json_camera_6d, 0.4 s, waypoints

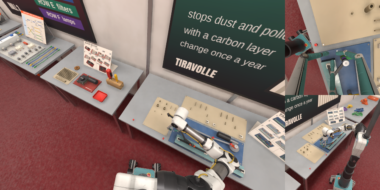R 265 292 1100, 1 56 83, 94 -28 18, 28, tips 0 -21 200, 18 10 199, -18 10 199. Base. Camera 1179, -1 -55 -83
{"arm": {"position": [0.265, 0.292, 1.100], "rotation": [-0.332, -0.780, 0.531, 0.943, -0.279, 0.180], "gripper": 0.028, "thumb": [0.000, -0.021, 0.200], "index": [0.018, 0.010, 0.199], "middle": [-0.018, 0.010, 0.199]}, "base": [0.000, 0.000, 0.000]}

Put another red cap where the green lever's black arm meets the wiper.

{"arm": {"position": [0.113, 0.259, 1.150], "rotation": [-0.522, -0.709, 0.475, 0.853, -0.441, 0.279], "gripper": 0.028, "thumb": [0.000, -0.020, 0.199], "index": [0.018, 0.010, 0.199], "middle": [-0.017, 0.010, 0.200]}, "base": [0.000, 0.000, 0.000]}
